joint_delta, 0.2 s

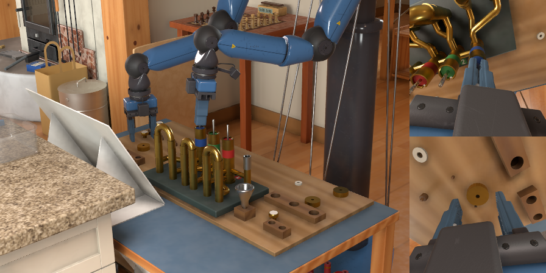R joints 8 20 63 0 -83 -76, 546 -279 59, 0 0 -100, 93 -38 0, 56. L joints -24 22 83 0 -97 -5, 547 2 183, 11 -6 -99, -49 -87 0, 5. Torso joints 750. Base. Camera 1668 1336 829, -60 -71 -37, -75 66 -3

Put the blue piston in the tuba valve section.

R500501498500501500500 L500499493500508500495 B500500500
